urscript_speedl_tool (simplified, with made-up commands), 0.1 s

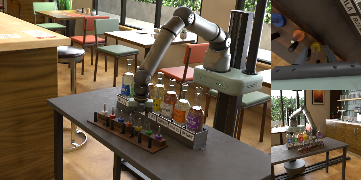R 60 687 1533, 0 100 0, 100 0 1, 47. Base. Camera 749, 2 32 95, 100 -6 0

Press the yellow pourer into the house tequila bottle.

speedl(in_tool([0.001, 0.000, 0.044, 0.00, 0.00, 0.00]), a=5)
rq_move(146)
set_base([0.000, 0.000, 0.00])
